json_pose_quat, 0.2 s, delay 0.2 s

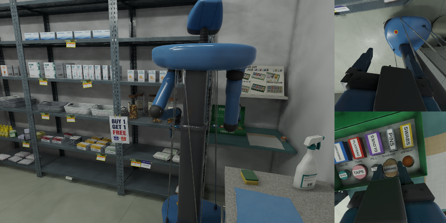R 495 -223 77, 39 3 -92, 9 -100 1, 42. L 130 210 17, 0 0 -100, -17 -98 0, 94. Base. Camera -1279 -303 594, 90 38 -23, 40 -92 2
{"right": {"position": [0.495, -0.223, 0.077], "rotation": [0.007, -0.979, -0.045, -0.198], "gripper": 0.042}, "left": {"position": [0.130, 0.210, 0.017], "rotation": [0.000, 0.996, -0.087, 0.000], "gripper": 0.094}, "base": [0.000, 0.000, 0.000]}

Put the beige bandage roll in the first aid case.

{"right": {"position": [0.495, -0.223, 0.062], "rotation": [0.007, -0.979, -0.046, -0.199], "gripper": 0.040}}
